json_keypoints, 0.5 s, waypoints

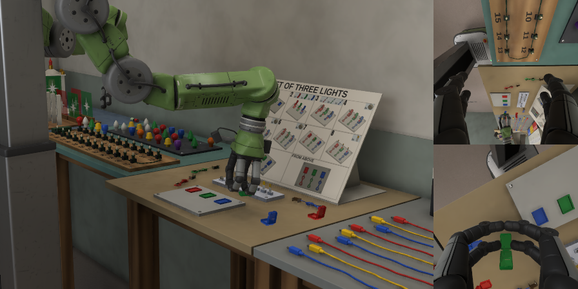R 314 -296 54, -17 10 -98, 52 86 -1, 0, tips 18 -8 131, 18 5 130, -18 15 131, -18 -15 131. L 401 261 201, -6 -37 -93, 99 -14 -1, 126, tips 18 74 147, 18 -74 147, -18 -74 147, -18 74 147. Base. Camera -715 -1334 489, 66 72 -21, 73 -68 0
{"right": {"points": [335.0, -307.8, 171.5, 308.8, -304.5, 53.9, 319.1, -287.4, 53.8], "thumb": [18.4, -7.9, 130.5], "index": [18.4, 4.6, 130.5], "middle": [-18.4, 14.9, 130.9], "ring": [-18.4, -15.4, 130.9]}, "left": {"points": [407.6, 304.5, 312.0, 473.1, 250.3, 200.2, 328.4, 270.7, 201.0], "thumb": [18.4, 74.0, 146.6], "index": [18.4, -74.1, 146.5], "middle": [-18.4, -74.1, 146.5], "ring": [-18.4, 74.1, 146.5]}, "base": [0.0, 0.0, 0.000]}

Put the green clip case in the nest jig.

{"right": {"points": [347.8, -192.1, 173.9, 321.9, -196.9, 56.4, 325.7, -177.3, 56.5], "thumb": [18.4, -6.9, 129.5], "index": [18.4, 0.8, 128.5], "middle": [-18.4, 11.0, 129.3], "ring": [-18.4, -11.5, 129.3]}, "left": {"points": [407.7, 304.7, 312.0, 473.2, 250.4, 200.2, 328.5, 270.8, 201.0]}, "base": [0.1, 0.0, 0.000]}
